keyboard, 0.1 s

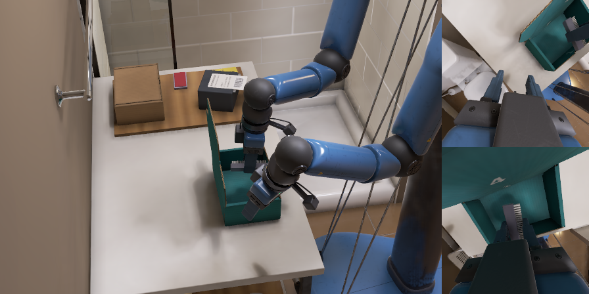R 41 1092 1230, -11 99 1, 1 -1 100, 31. L 51 1025 1008, -31 91 27, 67 1 74, 50. Base. Camera 2057, -2 64 77, 100 3 0

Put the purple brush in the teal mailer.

R> a1 f13 s16 q2 x7
